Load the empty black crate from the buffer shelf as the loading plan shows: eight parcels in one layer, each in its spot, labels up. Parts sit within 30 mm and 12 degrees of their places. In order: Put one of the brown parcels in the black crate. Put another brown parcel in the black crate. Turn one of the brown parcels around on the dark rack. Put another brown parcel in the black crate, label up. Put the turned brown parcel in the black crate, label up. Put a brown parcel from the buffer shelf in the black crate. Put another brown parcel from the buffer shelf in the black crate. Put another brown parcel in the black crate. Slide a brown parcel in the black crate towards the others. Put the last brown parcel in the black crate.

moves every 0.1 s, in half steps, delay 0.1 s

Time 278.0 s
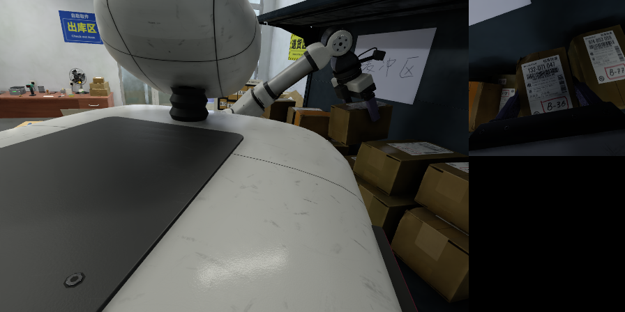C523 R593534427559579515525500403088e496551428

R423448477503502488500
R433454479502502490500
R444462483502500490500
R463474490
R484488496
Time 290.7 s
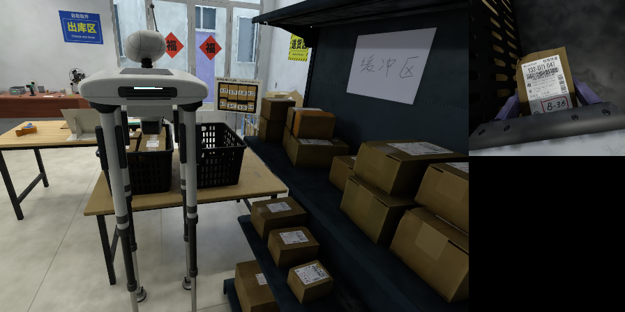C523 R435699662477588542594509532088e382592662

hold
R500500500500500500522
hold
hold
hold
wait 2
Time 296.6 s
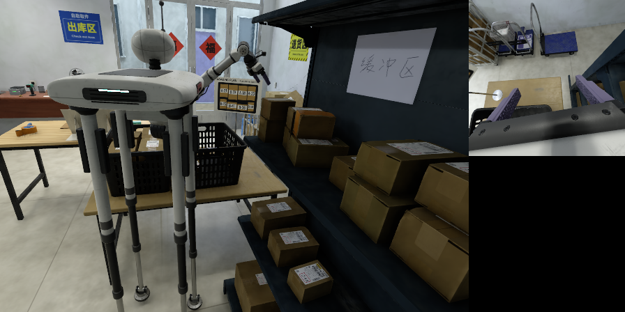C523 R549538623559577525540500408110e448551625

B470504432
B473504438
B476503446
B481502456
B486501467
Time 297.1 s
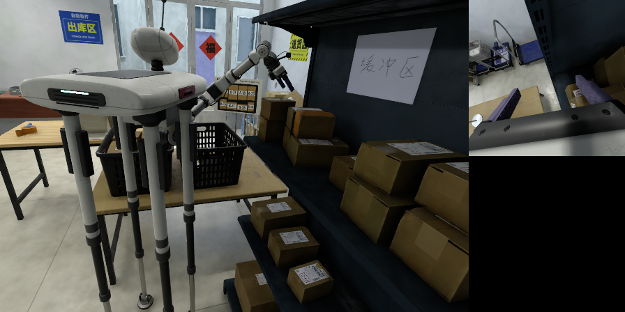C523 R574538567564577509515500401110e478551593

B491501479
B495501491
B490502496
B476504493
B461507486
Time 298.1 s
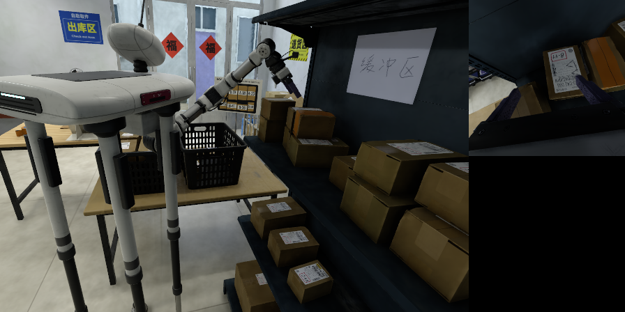C523 R569538520564577502503500400110e475551559

hold
hold
hold
hold
hold
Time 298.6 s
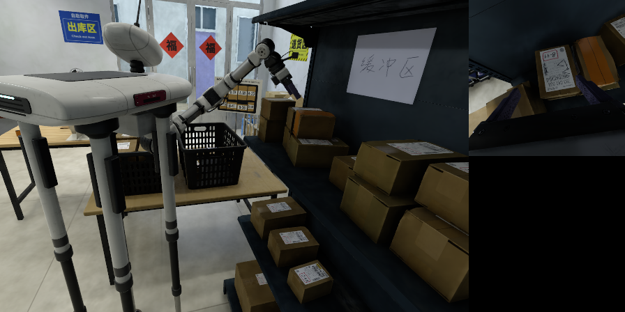C523 R569538519564577502503500400110e476551559

hold
hold
hold
R516506500507500506500
R537512500511500513500
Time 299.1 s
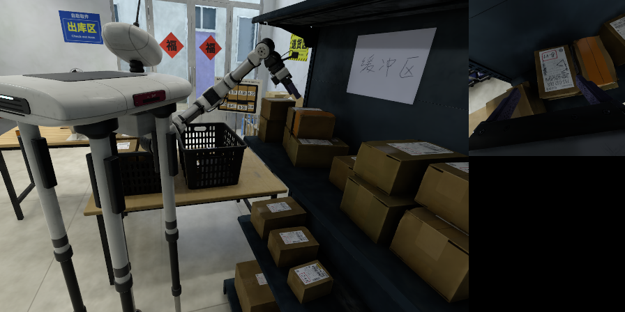C523 R569538519564577502503500400110e476550558

R551516499516500518500
R558520499520500521500
R553522500518500520500
R545522500517500516500
R526522502510500508500
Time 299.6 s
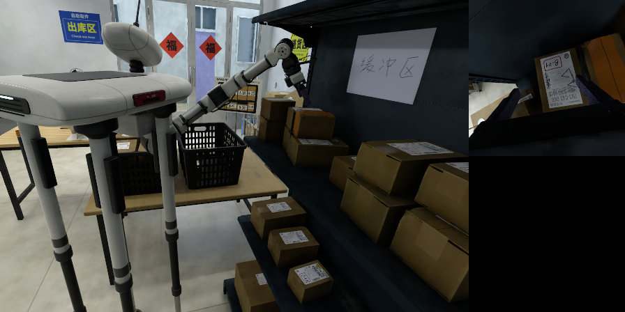C523 R582544520549586514501516401110e487546536

R510520500503500503500
R502516502
R500512500
hold
hold
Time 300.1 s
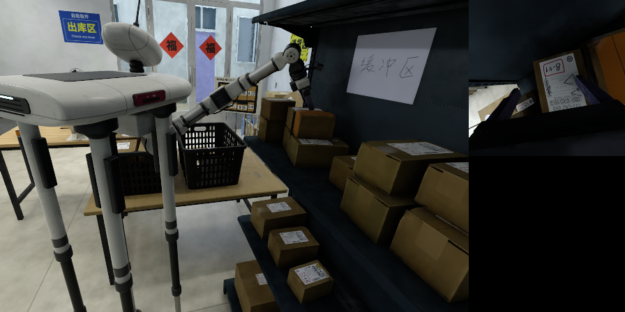C523 R585547520547587517501519402110e488547536

R502506500
R502508498
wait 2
R501506506
R501506515
R501506525
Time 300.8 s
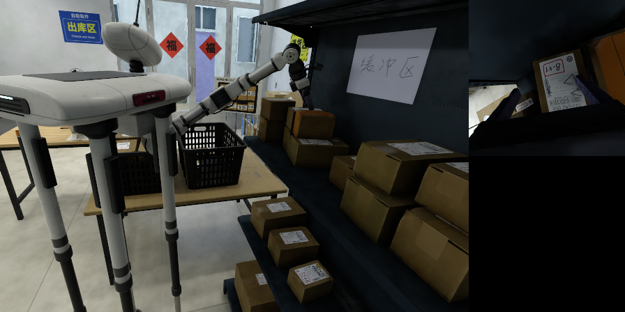C523 R585548520547587516501518402110e487548537

R501506531
R503506525
R501504521
R502494511
R502482502
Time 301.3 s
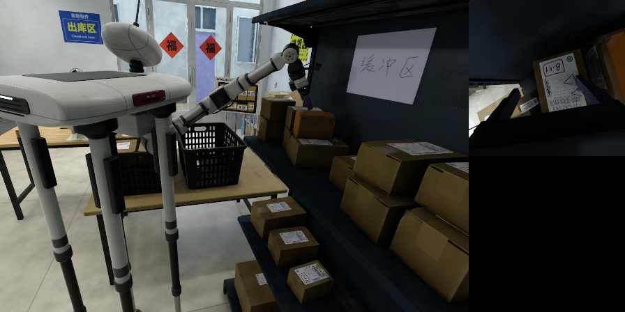C523 R585548525547587516500518402110e487548539

R500472492
R498470489
R499480494
hold
hold
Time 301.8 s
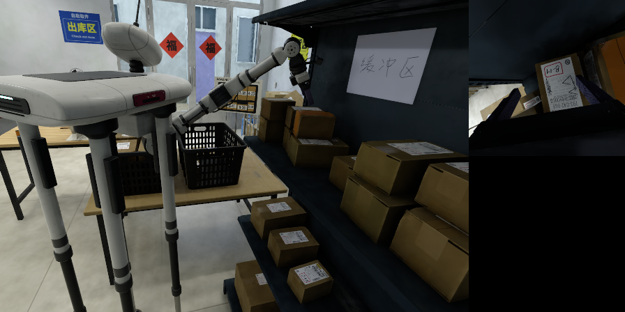C523 R585542524547587517501519402110e487544532

hold
R507502477
R514504458502498500500
R510502465
R503500486
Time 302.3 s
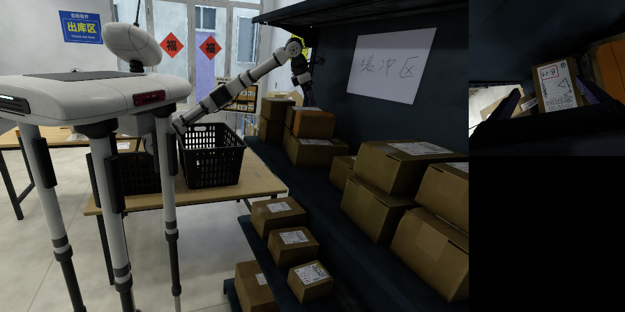C523 R587542518547587518501520402110e489544527

hold
hold
R500510500
R500520500
R500528502
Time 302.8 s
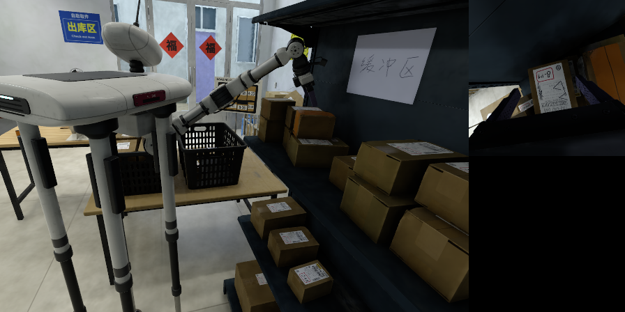C523 R587544518547587518502520402110e489545529

R500530500
R500526498
R500520502
R499512512
R500504520498500500500
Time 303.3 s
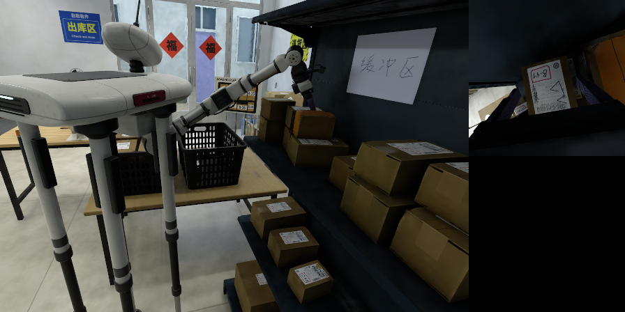C523 R586550518547587518501520402110e488548536

R501504515494500501500
R500508508487500501500
R499512506482500500500
R501514504480500500500
R501518504484500500500
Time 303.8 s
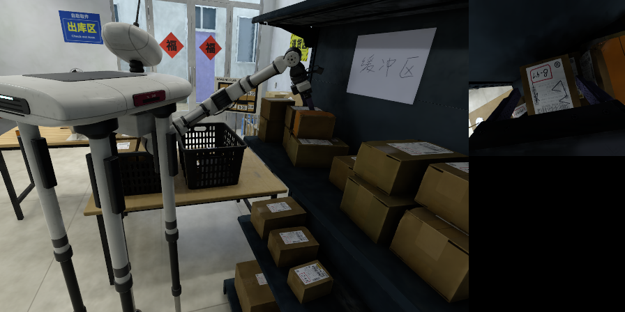C523 R586552521547588508501508400110e488551541

R501520504487500501500
R500524502494500501500e503524521
R500526502
R502526502
R502518502
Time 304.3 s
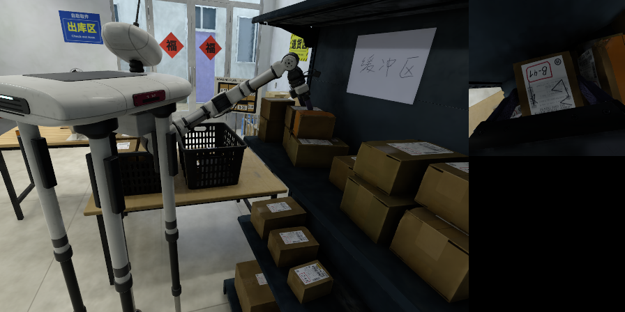C523 R586557521547588500501499400110e488556546

hold
hold
hold
R500502502500500500460
R500502502500500500460
R502502502500500500460
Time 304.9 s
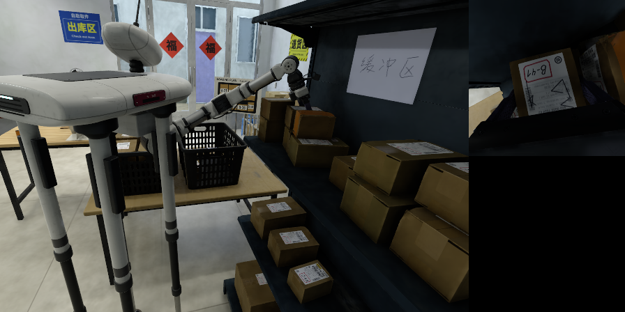C523 R586559521547588501501500400110e488557546

R502500502500500500460
R502500502500500500490
R500500502502500500490
R500492502502500500490
R500478502
R485462495500502498500
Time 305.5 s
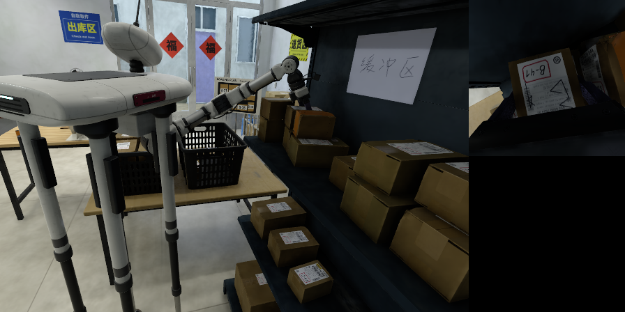C523 R587558521547588501502500400106e488555545

R460448487501502494500
R439440480500500490500
R427442477501500488500
R423446477501500488500
R424448475499500487500
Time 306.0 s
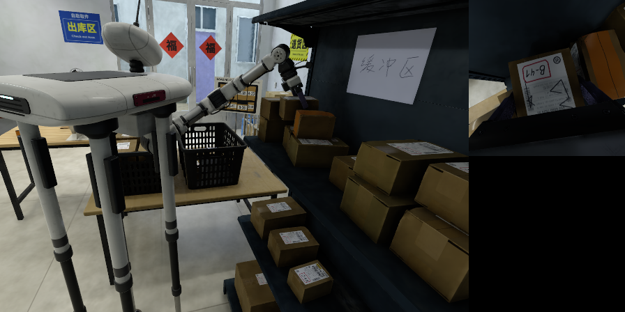C523 R573545517554584502502501400106e479550553

R424448475499502487500
R424448475499502487500e468486524
R422448474499500487500
R424448475501500488500
R431452478500500490500
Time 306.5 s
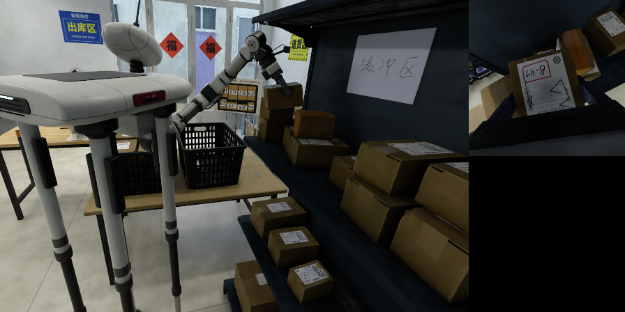C523 R553531510564577501501500400106e470545560

R443460481500500492500
R464476488499500494500
R485488495
hold
hold
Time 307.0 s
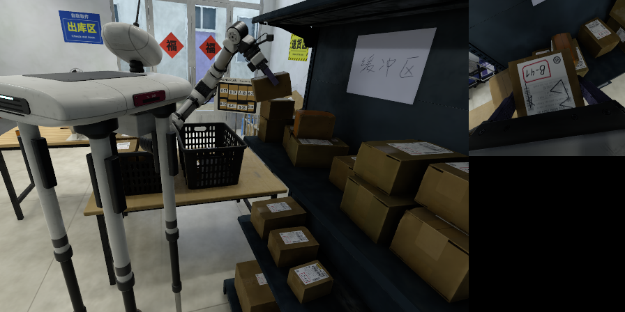C523 R543524507568573501501500400106e466542561

hold
B502500503
B507499510
B514498521
B521497533
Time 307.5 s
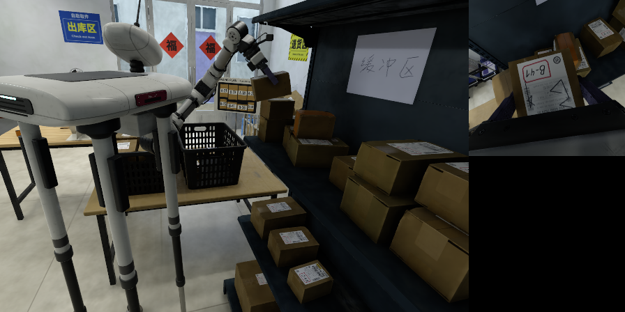C523 R542524513568573503504501400106e464542565

B527496544
B533496553
B538496560
B542496567
B545495572
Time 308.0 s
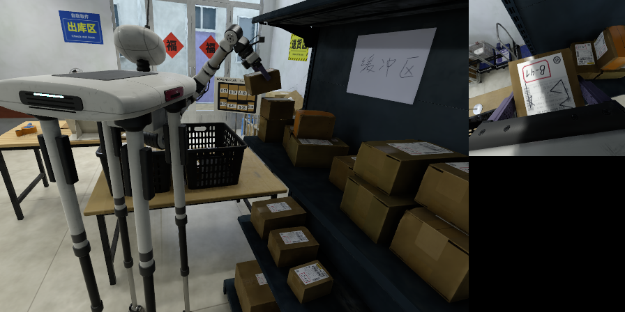C523 R535524559566573517525500403106e447542594

B547495575
B548495576
B548496575
B546496573
B543496569
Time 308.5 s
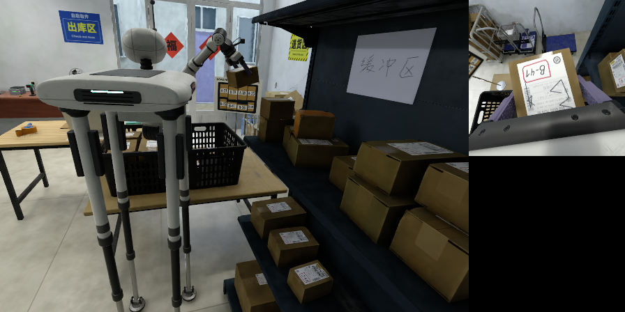C523 R509524618559573535551500414106e416542626

B539496563
B535496556
B530496547
B524497537
B517498527
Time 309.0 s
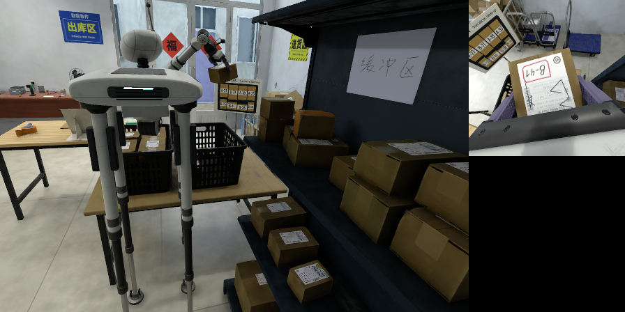C523 R484524652551573545566500425106e393542641

B509499516
hold
hold
hold
hold
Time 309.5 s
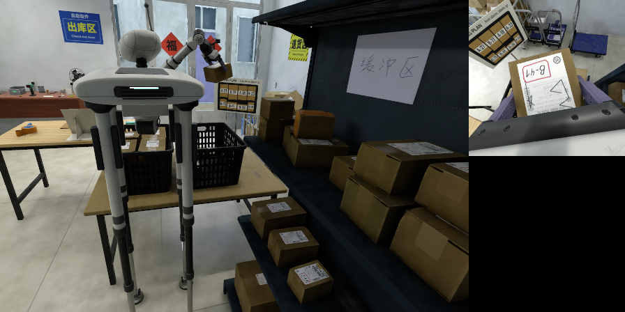C523 R478524657549573547569500427106e385542645

hold
R485522513498492502500
R472548526493482503500
R460570540489476504500
R453580545487472505500
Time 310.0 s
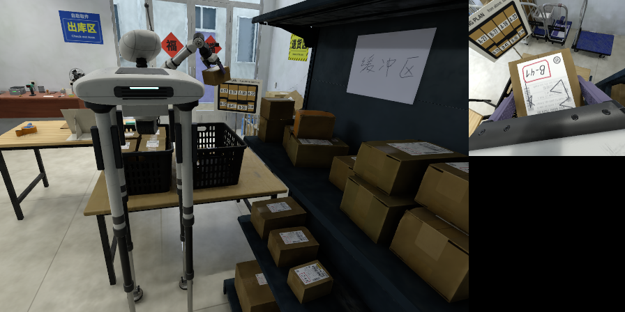C523 R473534662543576549576498435106e380546647

R449584546486470507500e465538519
R449584546488468508500e467540519
R450586548488468508500
R449586546486470507500
R449584546486470507500
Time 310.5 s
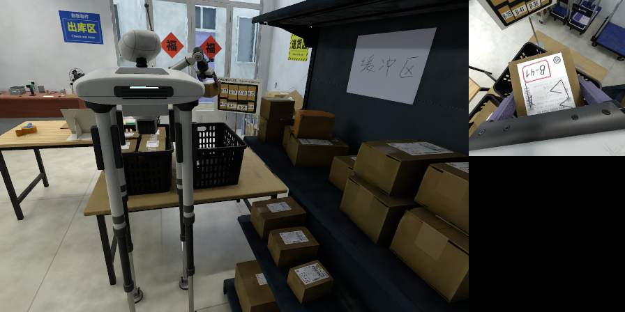C523 R460555674526583549591497458106e372554651

R451584544487470505500e461522501
R451584544487470505500e456512494
R449584544488470508500
R449584544488470508500
R451584544487470505500
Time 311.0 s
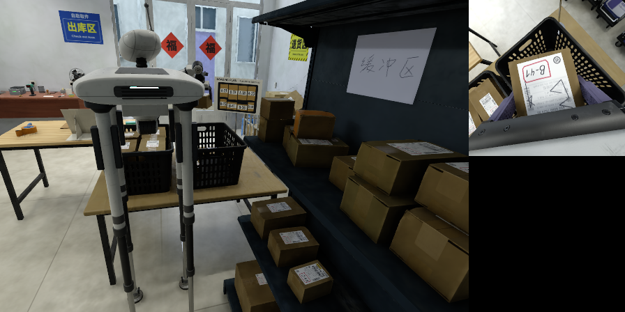C523 R445581687506590542599499488106e360563652

R451584544487468505500e475508494
R449584544487468505500e477504493
R450580542488470506500
R452582542487470505500
R453584543486470507500
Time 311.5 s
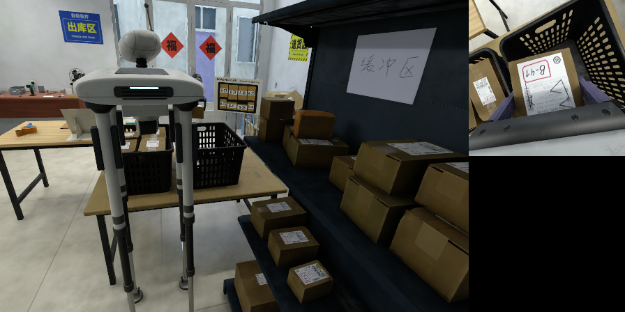C523 R432604699491595530598504517106e354568652

R456586539488472506500e497520505
R470592526493482505500e493516503
R483598513498490502500e491526504
R495602503e494544509
R500604500e496550509
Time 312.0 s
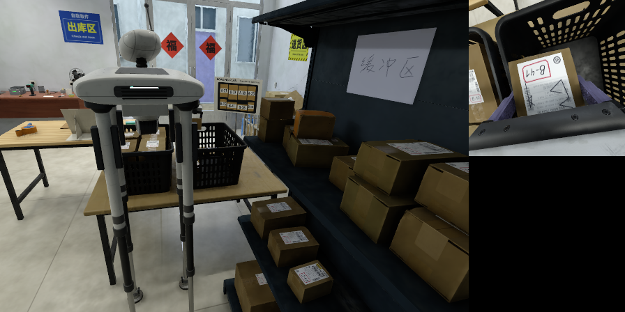C523 R424628705484596522595509531106e353574653

R500604498
R500604498
R500604498
R500602498
R500584500
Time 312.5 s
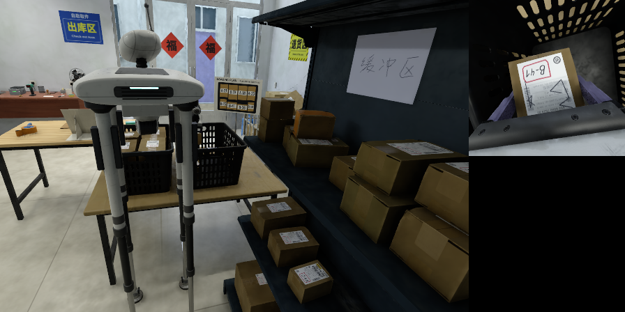C523 R425660705484596522595509531106e353590656

R500560500
R500530500
R500510498
hold
hold
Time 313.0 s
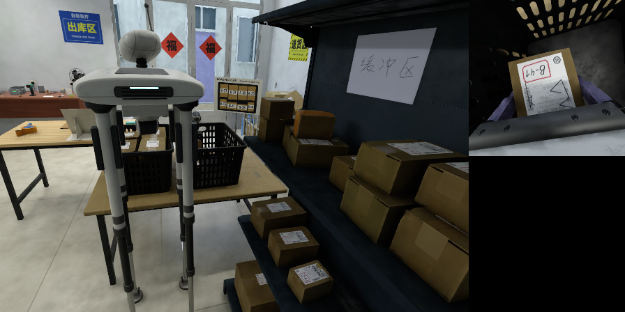C523 R425668705484596523595508531106e353595656

R500496500
hold
hold
R502496500
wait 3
Re504480501
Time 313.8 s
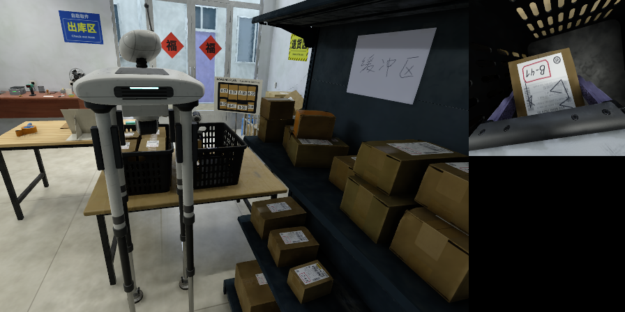C523 R425668705484596523595508531106e353595656

R500498498e514452503
Re522428503
Re529420500
R500496500e535420498
Re540422495
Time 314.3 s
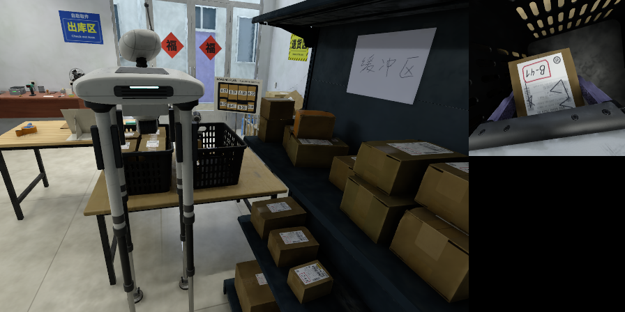C523 R425668705484596523595509531106e357581656

Re543426491
Re545432490
Re550438489
Re548446488
R500496500
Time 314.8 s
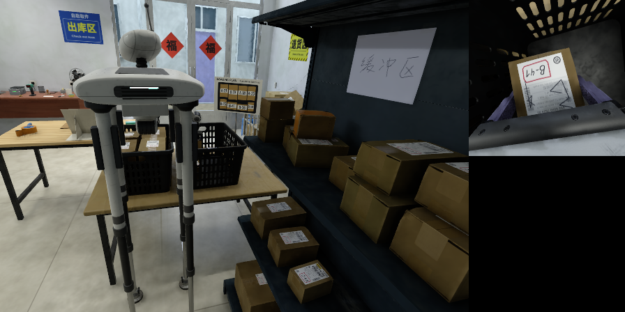C523 R425668705484596522595509531106e371560654

hold
hold
hold
hold
R491512494500500502506
R482530490e477530509
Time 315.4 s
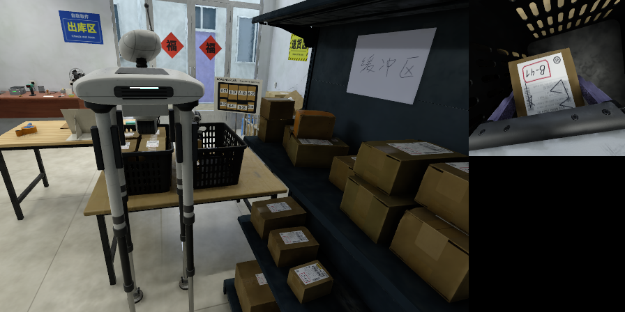C523 R425668705484596522595509531106e372559653

R484550490498500500500e464560516
R489562495e465576519
R496568499e477582519
R500568498
R500566498
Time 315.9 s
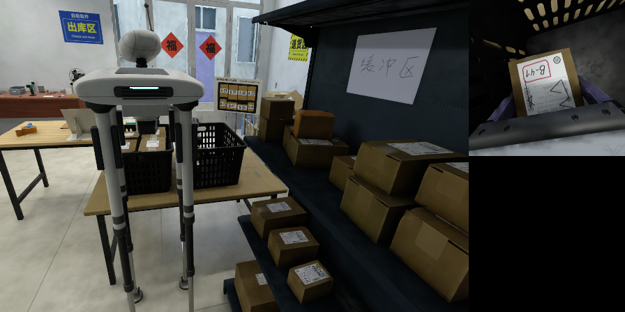C523 R422684703484596521595509531106e365577658

R500560498
R500548500
R498534500
R500522498
R500516498
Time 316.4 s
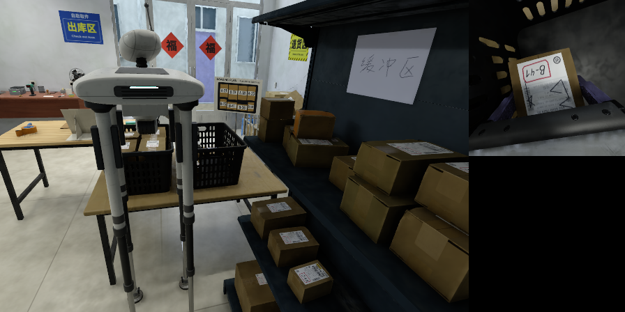C523 R421697703484596522595509531106e367586660

R501510496
R502508490
R504508484
R504510482
R503508486
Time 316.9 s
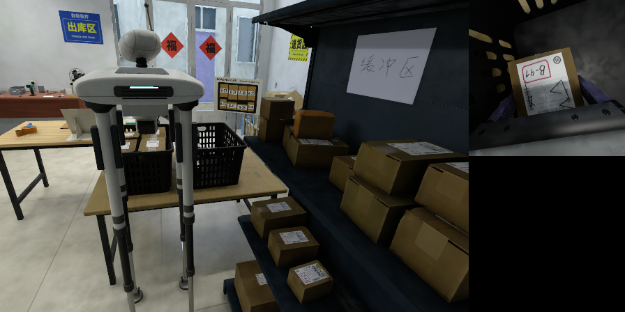C523 R422700701484596522595509531106e368587660

R503508488e498516502
Re494516501
R500500498
hold
hold
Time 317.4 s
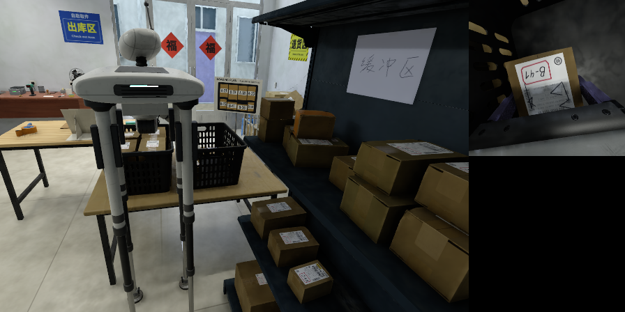C523 R423702699484596522595509531106e367589660

R500502498500500502510
hold
R500500500498500500500
hold
hold
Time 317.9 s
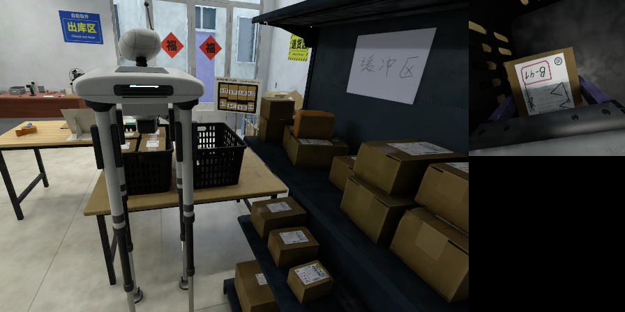C523 R423702699484596522595509531110e367589660

hold
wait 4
R498502498
hold
R500502500
hold
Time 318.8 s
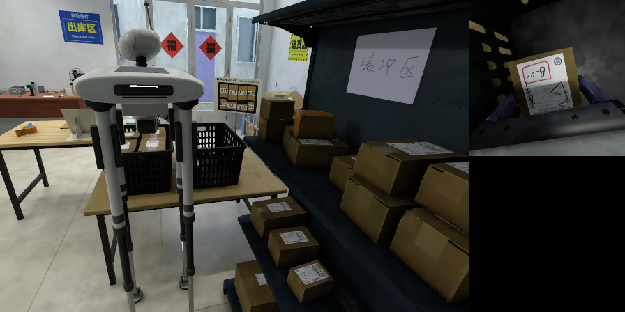C523 R422702699483596522595509531110e367590660

hold
R500482500
R500460500
R500444500
R500434500
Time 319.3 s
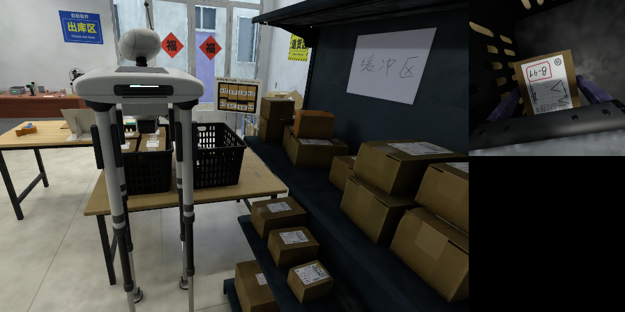C523 R422697699483596522595509531110e366587660

R500426500
R500418500
R502408500
R500398500e478448481
R500392500e472458479
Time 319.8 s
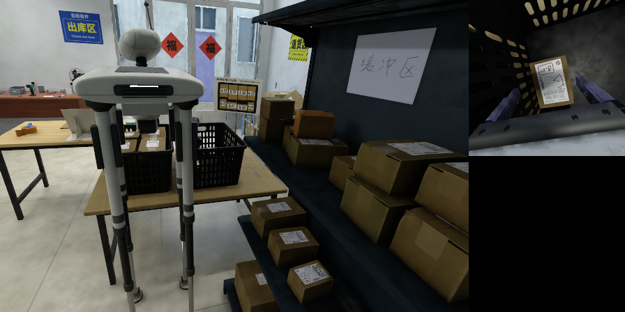C523 R423672699484596522595509531110e360571655

R500390500e468472480
R502390500e469480483
R502392500e470494487
R500392502500502500500e474502490
R500392502500504500500e481498492
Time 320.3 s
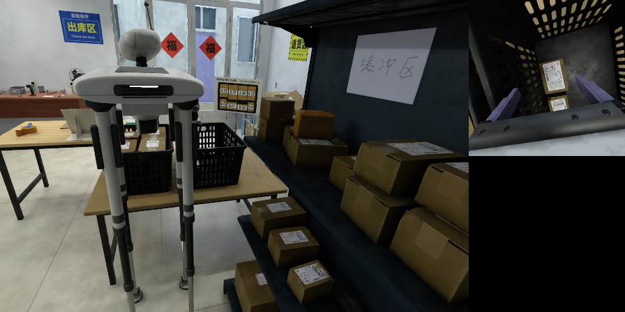C523 R423642699484596522595509530110e352566651

R505392507504512499500e481498492
R509394514507522495500e481498492
R510404519510530494500e480490487
R512412521512534492500
R514418520512534492500
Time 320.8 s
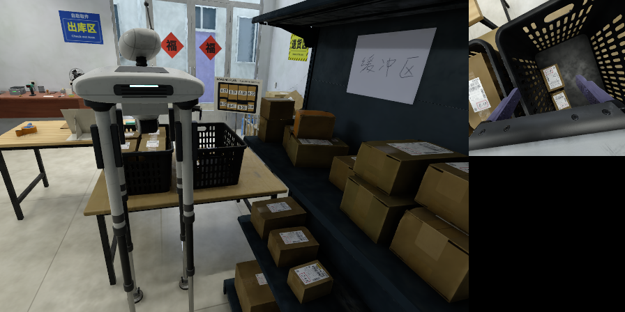C523 R425617702492595530599504513110e348564648

R514418520512534490500
R514420520512536490500
R514420520514536493500
R514418518514534493500
R514418518512534492500
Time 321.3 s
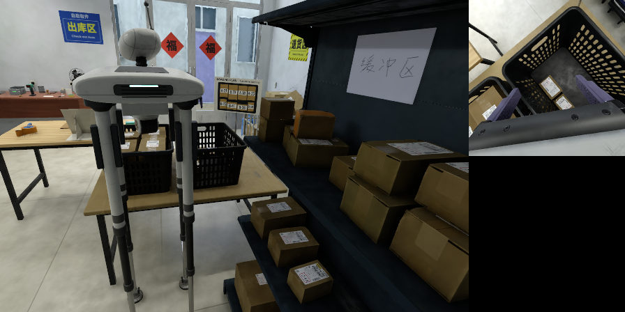C523 R429592707513590542597497477110e343560644

R514418518512536490500
R514420518512536490500
R515418516512534492500
R517418514512536492500
R515418516514536493500
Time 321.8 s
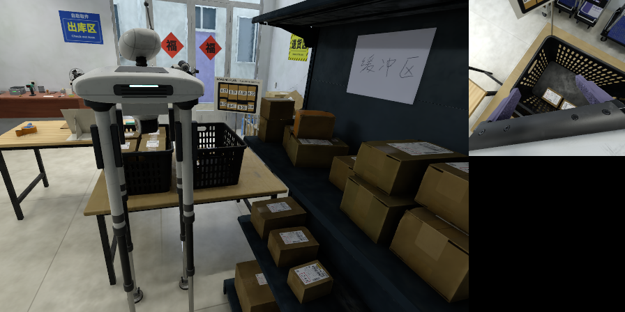C523 R433570712533584543584495446110e344559644

R513420515512534490500
R513418513512534490500
R515418514512536492500
R515418514514536493500
R513420513512534490500
